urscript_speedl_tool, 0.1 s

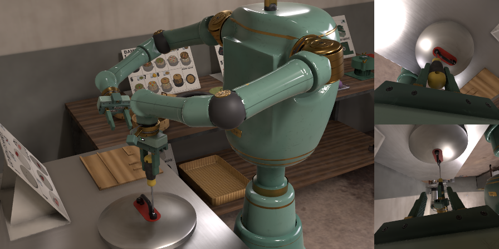R -249 645 1437, 31 48 -82, 89 16 44, 50. L -133 684 1203, -1 100 0, -76 -1 65, 33. Base. Camera 913, -1 41 91, 100 3 0

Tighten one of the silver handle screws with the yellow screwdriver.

speedl(in_tool([0.000, 0.000, 0.000, 0.00, 0.00, 0.00]), a=5) # right
rq_move(140) # right
speedl(in_tool([0.011, 0.001, -0.002, 0.01, -0.04, -2.17]), a=5) # left
rq_move(255) # left
set_base([0.000, 0.000, 0.00])
